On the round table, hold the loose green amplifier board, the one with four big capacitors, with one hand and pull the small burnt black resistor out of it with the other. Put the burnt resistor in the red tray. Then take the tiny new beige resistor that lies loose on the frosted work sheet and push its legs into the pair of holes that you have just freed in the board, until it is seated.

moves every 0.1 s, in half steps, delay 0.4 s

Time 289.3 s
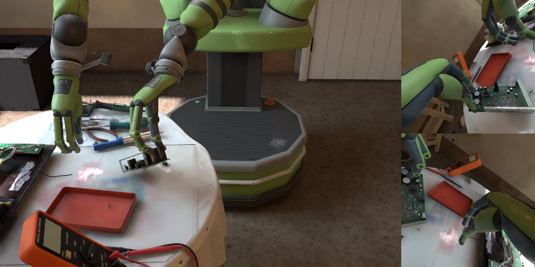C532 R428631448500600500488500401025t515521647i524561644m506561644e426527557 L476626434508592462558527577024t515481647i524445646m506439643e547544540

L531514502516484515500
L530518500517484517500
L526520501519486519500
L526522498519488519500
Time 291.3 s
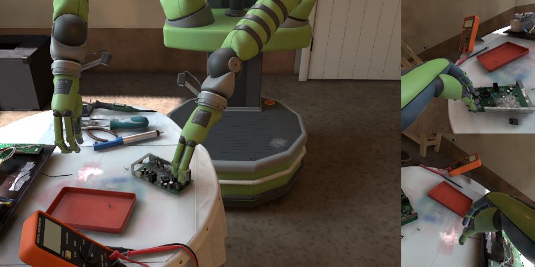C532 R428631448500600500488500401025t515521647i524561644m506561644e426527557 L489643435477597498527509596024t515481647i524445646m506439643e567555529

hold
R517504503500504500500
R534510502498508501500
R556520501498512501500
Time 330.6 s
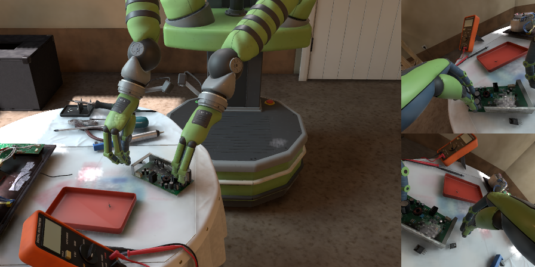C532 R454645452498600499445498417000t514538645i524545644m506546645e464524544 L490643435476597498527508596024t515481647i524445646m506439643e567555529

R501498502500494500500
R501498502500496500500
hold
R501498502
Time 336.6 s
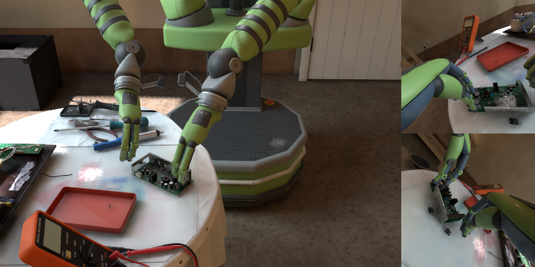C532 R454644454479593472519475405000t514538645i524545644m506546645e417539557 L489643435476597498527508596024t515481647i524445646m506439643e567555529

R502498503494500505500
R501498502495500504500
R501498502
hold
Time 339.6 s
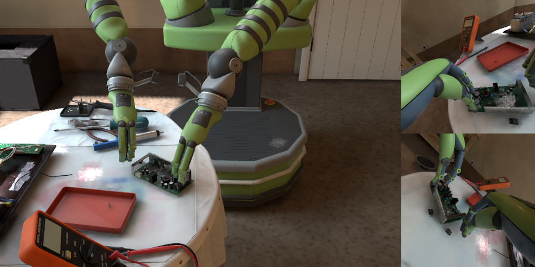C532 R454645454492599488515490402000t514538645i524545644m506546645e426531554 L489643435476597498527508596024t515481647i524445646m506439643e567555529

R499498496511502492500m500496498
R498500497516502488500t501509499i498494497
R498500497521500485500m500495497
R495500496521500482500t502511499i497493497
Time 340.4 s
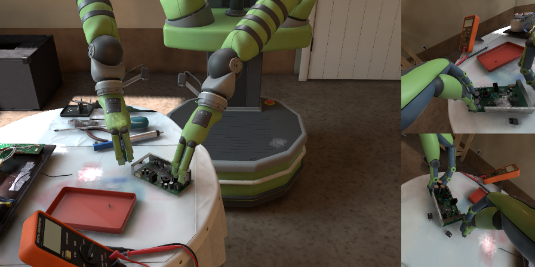C532 R454645452505600505513505401000t514538645i524544644m506546645e422540553 L489643435476597498527508596024t515481647i524445646m506439643e567555529

R499500496517500485500i499495498
R496502495517500485500
R498502497516502488500
R498500497514502489500
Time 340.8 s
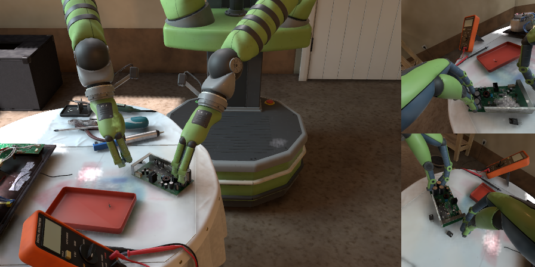C532 R453645452516597517513515402000t514538645i523545644m507546645e418550552 L489643435476597498527508596024t515481647i524445646m506439643e567555529

R500498497511502492500
R499500498510500493500
R499500498508500494500
R500500500508500494500
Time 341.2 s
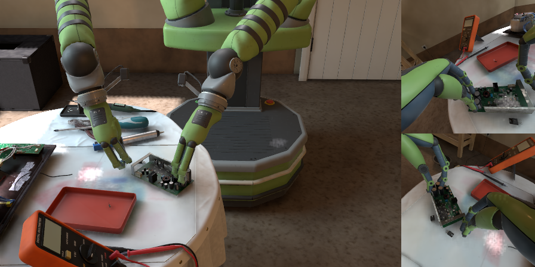C532 R453645452524593527514524404000t514539645i524545644m507546645e419557550 L489643435476597498527508596024t515481647i524445646m506439643e567555529

R502500499506500495500
R500498500505500496500
R500500500503500498500
R501498502503500498500
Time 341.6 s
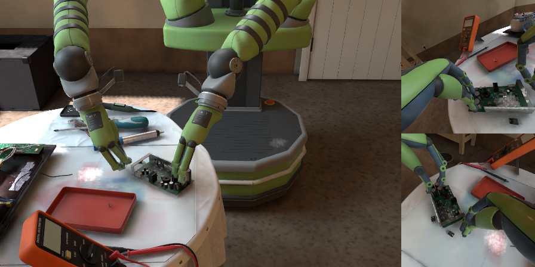C532 R453646452528591532515529405000t514539645i524545644m507546645e421561548 L489643435476597498527508596024t515481647i524445646m506439643e567555529

hold
hold
hold
R501498502
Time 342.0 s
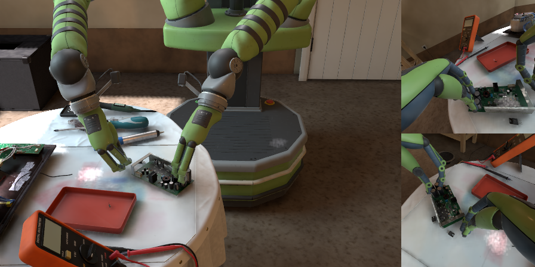C532 R453646452530589535516531406000t514539645i524545644m507546645e422563547 L489643435476597498527508596024t515481647i524445646m506439643e567555529

R501500502
hold
R501500502
R501500502
hold
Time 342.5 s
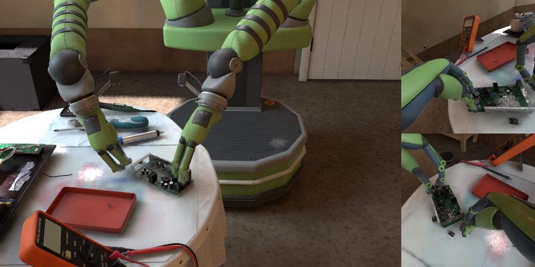C532 R453646452530588535516532407000t514539645i524545644m507546645e422563547 L489643435476597498527508596024t515481647i524445646m506439643e567555529

R501500502
hold
R501500502
hold
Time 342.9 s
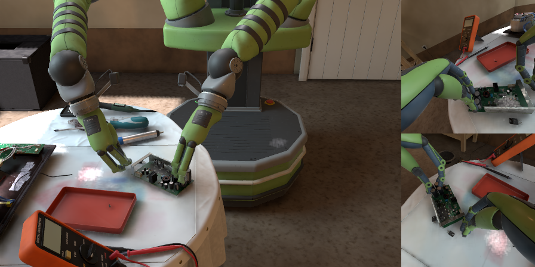C532 R453646452530589535516532407000t514539645i524545644m507546645e422563547 L489643435476597498527508596024t515481647i524445646m506439643e567555529

hold
hold
hold
R501500502
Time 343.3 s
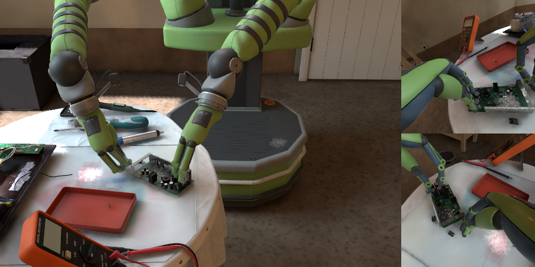C532 R453646452530589535516532407000t514539645i524545644m507546645e422564547 L489643435476597498527508596024t515481647i524445646m506439643e567555529

hold
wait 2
R501500502498500501500
R502498503497500502500
R502498503495500504500
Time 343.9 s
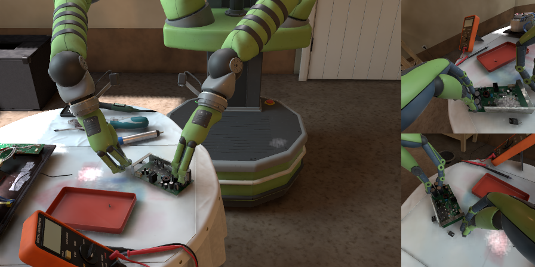C532 R453647452530589535516532407000t514538645i524545644m507546645e422564547 L489643435476597498527508596024t515481647i524445646m506439643e567555529

R502498503492500506500
R502498503490502507500
R504498505489502508500
R504498505489500508500
R504498505487500509500
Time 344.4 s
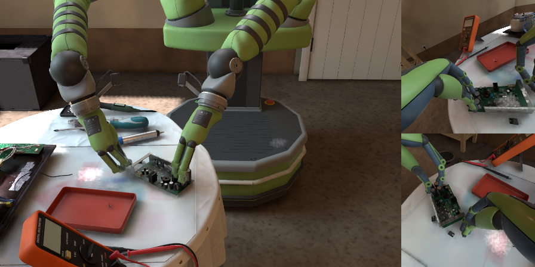C532 R453647452529589534515530406000t514538645i524545644m507546645e421562548 L489643435476597498527508596024t515481647i524445646m506439643e567555529

R504498505487500509500
R505498506487500509500
R505498506487500509500
R505498506487500509500
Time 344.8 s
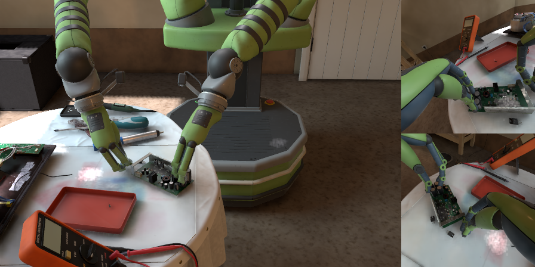C532 R453647452525593527514524404000t514538645i524545644m507545645e419557550 L489643435476597498527508596024t515481647i524445646m506439643e567555529

R504498505489500508500
R504498505490500507500
R502498503494500505500
R502498503495500504500
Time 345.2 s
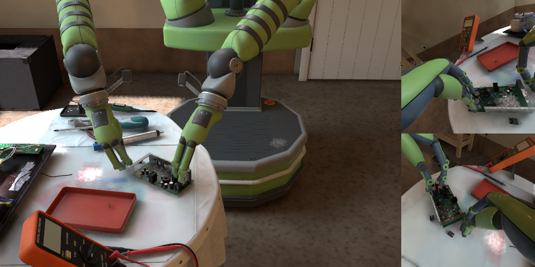C532 R454646452520596521512519403000t514538645i524545644m507545645e418552552 L489643435476597498527508596024t515481647i524445646m506439643e567555529

R501498502495500504500
hold
hold
hold
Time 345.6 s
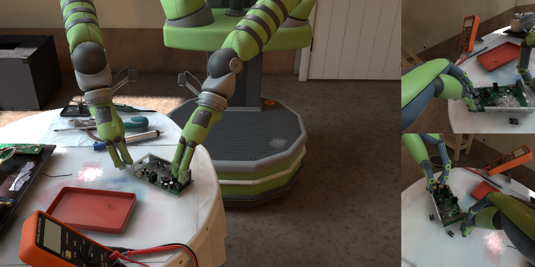C532 R454647452517597516512514402000t514538645i524545644m507545645e419548552 L489643435476597498527508596024t515481647i524445646m506439643e567555529

hold
hold
R501496502
hold
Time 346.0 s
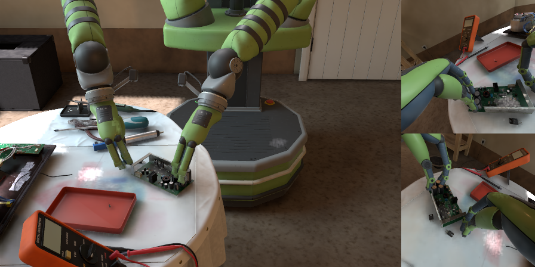C532 R454647452515598514512513401000t514538645i524545644m507546645e419547553 L489643435476597498527508596024t515481647i524445646m506439643e567555529

R501494502
hold
R504496502498500501500
R504496502497500502500
R502496503495500504500
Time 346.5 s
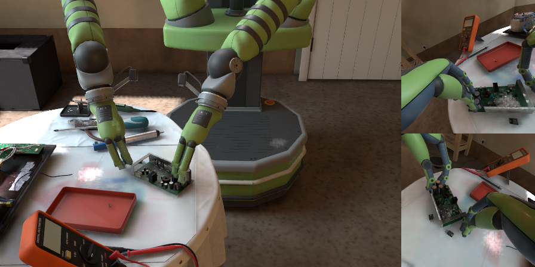C532 R454646452515598514512513401000t514538645i524545644m507546645e419547553 L489643435476597498527508596024t515481647i524445646m506439643e567555529

R502496503492500506500
R501498504492500509500
R504498505490500510500
R505498506487500509500
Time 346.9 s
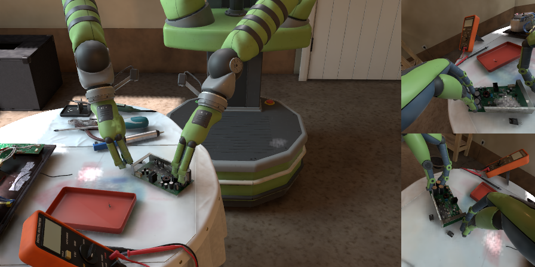C532 R454646452515598513512511401000t514538645i524545644m507546645e419546553 L489643435476597498527508596024t515481647i524445646m506439643e567555529

R506498505487500509500
R505498506487500509500
R504498505487500509500
R505498506489500508500
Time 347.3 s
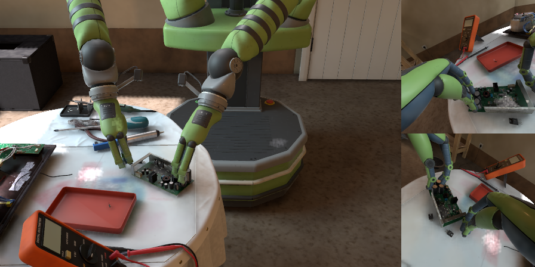C532 R454646453509599506511505401000t514538645i524545644m507546645e422540553 L489643435476597498527508596024t515481647i524445646m506439643e567555529

R504496505490500507500
R504498505495500506500
R502496503496500505500
hold
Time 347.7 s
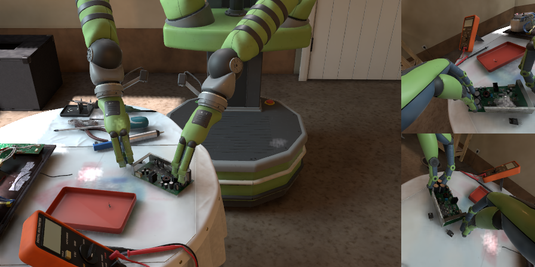C532 R454646453505600500511499401000t514538645i524545644m507546645e429532552 L489643435476597498527508596024t515481647i524445646m506439643e567555529

hold
R501498502498500501500
hold
hold
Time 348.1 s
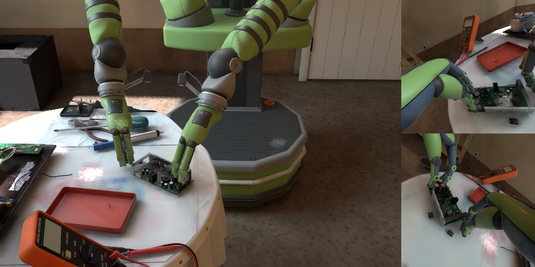C532 R454646453502600497511497401000t514538645i524545644m507546645e437528550 L489643435476597498527508596024t515481647i524445646m506439643e567555529

hold
hold
hold
hold
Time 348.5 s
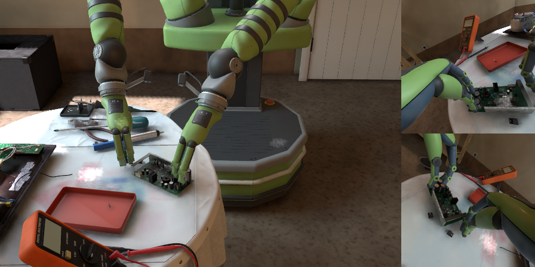C532 R454646453501600497511497401000t514538645i524545644m507546645e438527550 L489643435476597498527508596024t515481647i524445646m506439643e567555529

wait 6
R501498502502500499500
R501498502503500498500
R498498501505500496500
R500498500506500495500
R499498498508500494500
R500498497511500492500
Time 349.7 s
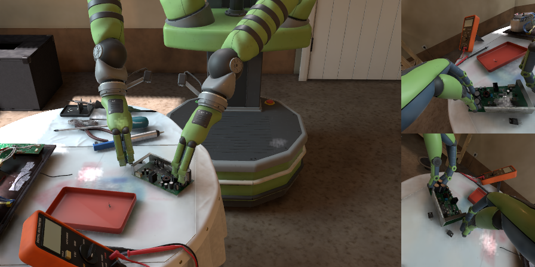C532 R454646453502600497511497401000t514538645i524545644m507546645e436528550 L490643435476597498527508596024t515481647i524445646m506439643e567555529

R498496497513500491500
R498498497516500488500
R496496495518500487500
R496498495519500486500
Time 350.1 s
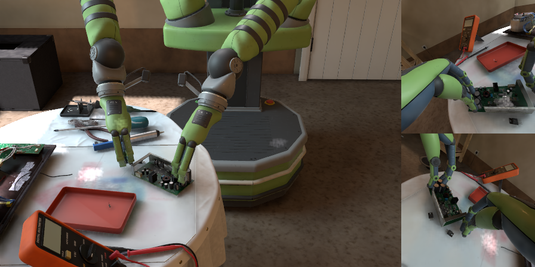C532 R454646453504600501511501401000t514538645i524545644m507546645e427534552 L490643435476597498527508596024t515481647i524445646m506439643e567555529

R496496495521500485500
R495498494521502485500
R495498494521502485500
R497498492521502485500
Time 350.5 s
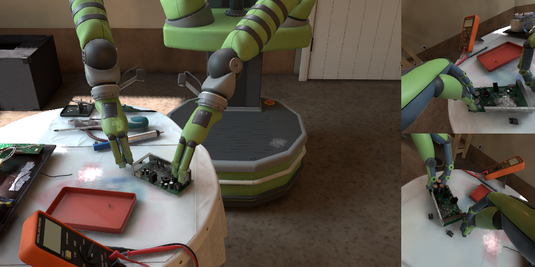C532 R454646452511599511511510401000t514538645i524545644m507546645e420544552 L489643435476597498527508596024t515481647i524445646m506439643e567555529

R498498494519500486500
R499498496518500487500
R499498498516500488500 Lt505462497
R499500498514500489500
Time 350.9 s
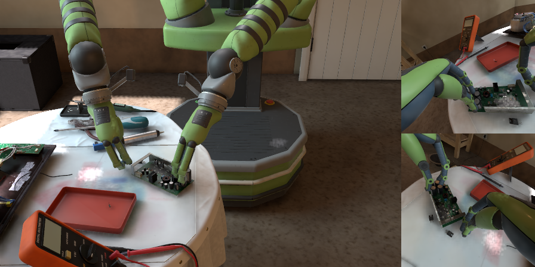C532 R453646452520595523512521403000t514539645i524545644m507546645e420553550 L489643435476597498527508596024t515481647i524445646m506439643e567555529

R499500498511500492500
R499498498508500494500
R500498500506500495500
R500498500505500496500
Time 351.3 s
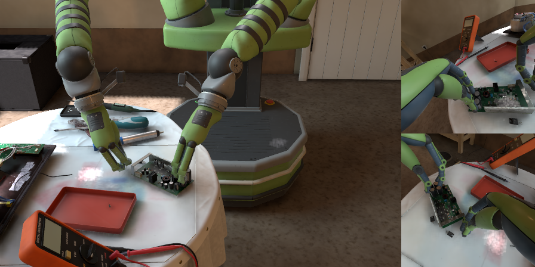C532 R453646452527591533514530406000t514539645i524545644m507546645e422560547 L489643435476597498527508596024t515481647i524445646m506439643e567555529

hold
hold
R501500502
hold
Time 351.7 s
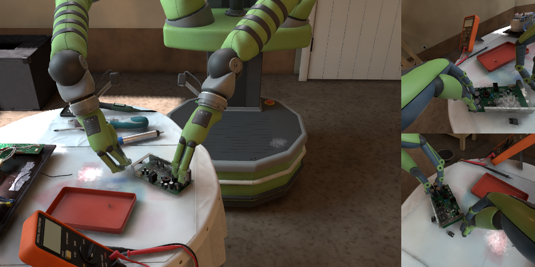C532 R453646451531588537515534407000t514539645i524545644m507546645e424564546 L489643435476597498527508596024t515481647i524445646m506439643e567555529

R501502502
hold
R501500502
R501500502
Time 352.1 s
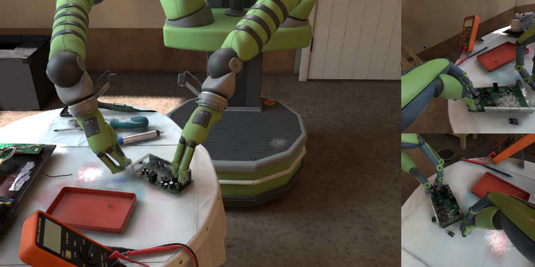C532 R453646451531587538515535408000t514539645i524545644m507546645e425565546 L489643435476597498527508596024t515481647i524445646m506439643e567555529

R501502502
hold
R501502502
hold
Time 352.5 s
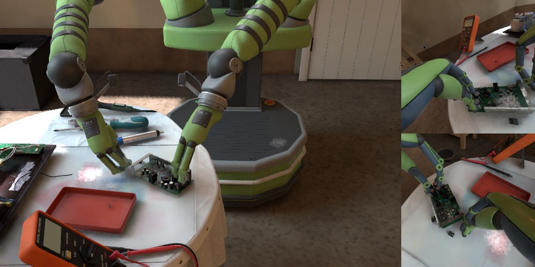C532 R453646451531587538515535407000t514538645i524545644m507546645e425565545 L489643435476597498527508596024t515481647i524445646m506439643e567555529

R501502502
hold
hold
hold
hold
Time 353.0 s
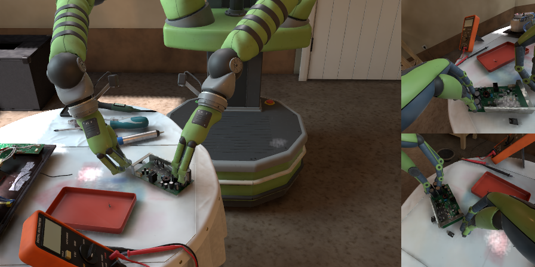C532 R453647451531587538515535407000t515538645i524545644m507545645e425565545 L489643435476597498527508596024t515481647i524445646m506439643e567555529

R500502500
hold
hold
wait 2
R501502502
